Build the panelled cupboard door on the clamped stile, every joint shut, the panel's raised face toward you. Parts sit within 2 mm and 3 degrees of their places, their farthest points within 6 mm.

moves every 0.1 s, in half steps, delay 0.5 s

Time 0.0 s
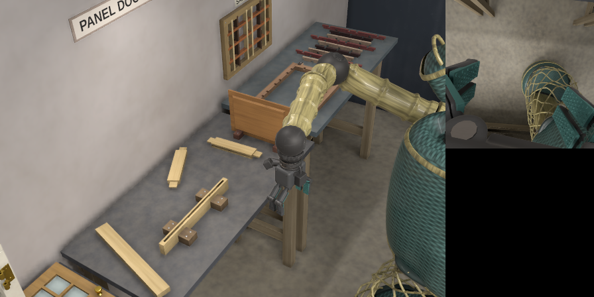C537 R529777547500600500572500569112e577727656

hold
R500498500
R500490500e500490500
R500482500e500480500
R501474498e500472500
R501466498e500466500
R500456500e500460500
R500450500e501456498
R500452500e501458498
R500458500e500462500
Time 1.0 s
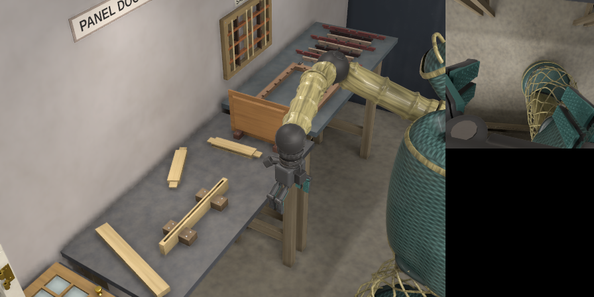C537 R529775547500600500572500569112e577725656

R500462500e500462500
R500464500e500462500
R501462498e500462500
R500462500e500462500
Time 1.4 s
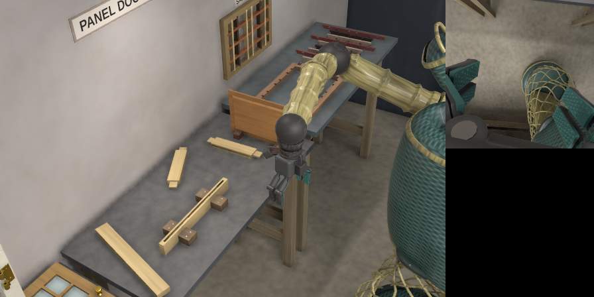C537 R529765547500600500572500569112e577716656

R500464500e500462500
R500464500e500462500
R500464500e500462500
R500460500e500462500
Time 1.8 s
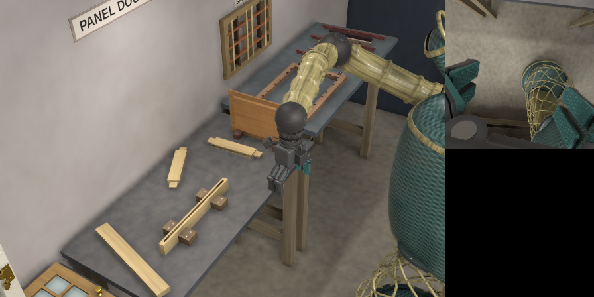C537 R529756547500600500572500569112e578707656

R500460500e500462500
R503462500e500462500
R503464500e500462500
R500464500e500464500
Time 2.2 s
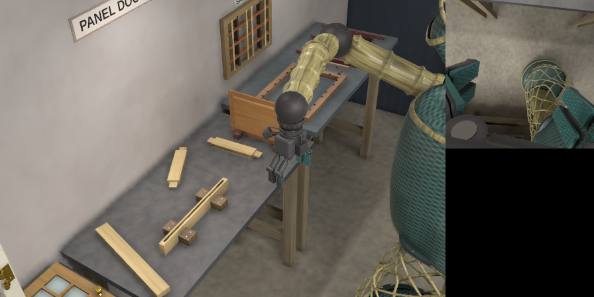C537 R529748547500600500572500569112e578699656

R500464500e500466500
R500464500e500466500
R500466500e500466500
R500468500e500466500
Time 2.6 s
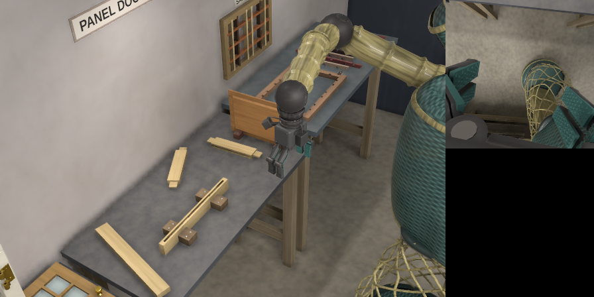C537 R529739547500600500572500569112e578690656

R500466500e500466500
R500464500e500464500
R500464500e500464500
R501464498e500464500
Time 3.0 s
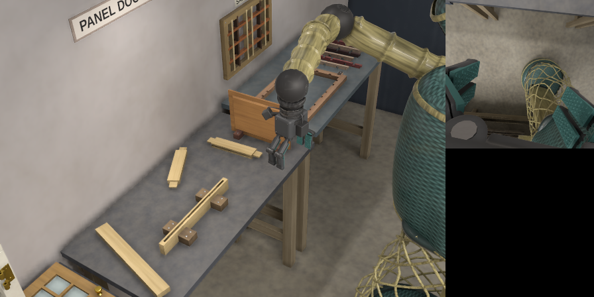C537 R529732547500600500572500569112e578683656

R501464498e500464500
R500466500e499464502
R500468500e499464502
R500474500e499468502
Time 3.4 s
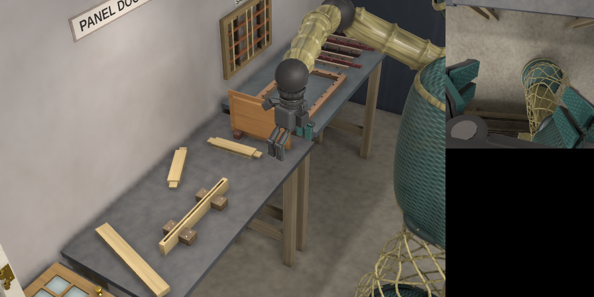C537 R529724547500600500572500569112e578675656

R500484500e499480502
R500492500
hold
hold
